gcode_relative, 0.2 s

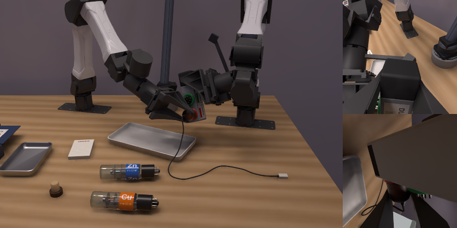R 270 141 908, 30 86 -42, -15 47 87, 30. L 182 123 983, -13 -90 -42, -87 31 -38, 50. Camera 1096 294 1299, -88 -22 -42, -23 97 -1

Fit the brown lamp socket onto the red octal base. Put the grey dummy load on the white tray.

T1 G91 G1 X0.6 Y0.8 Z0.6 A0.1 B0.2 C0.4 S20.5
T2 G91 G1 X0.0 Y0.0 Z-0.3 A0.2 B0.5 C0.3 S38.6
